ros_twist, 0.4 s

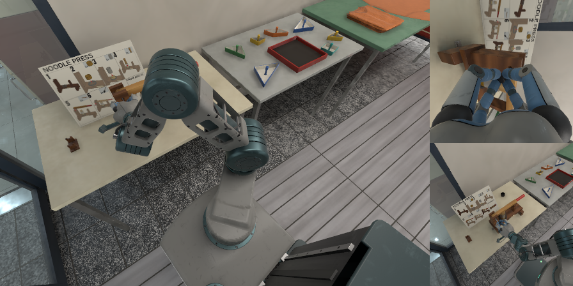R 628 19 232, 89 -16 -43, 17 -75 64, 12, tips 0 -15 156, 16 0 157, 0 16 157, -16 0 157. Base. Camera -7 117 795, 41 -36 -83, -66 -75 0

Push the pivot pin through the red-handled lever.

twist: {linear: {x: 0.071, y: -0.010, z: 0.000}, angular: {x: 0.00, y: 0.00, z: 0.00}}
gripper: {position: 0.000}
thumb: {thumb_x: 0.000, thumb_y: 0.000, thumb_z: 0.000}
index: {index_x: 0.000, index_y: 0.000, index_z: 0.000}
middle: {middle_x: 0.000, middle_y: 0.000, middle_z: 0.000}
ring: {ring_x: 0.000, ring_y: 0.000, ring_z: 0.000}
cmd_vel: {linear: {x: 0.000, y: 0.000}, angular: {z: 0.000}}
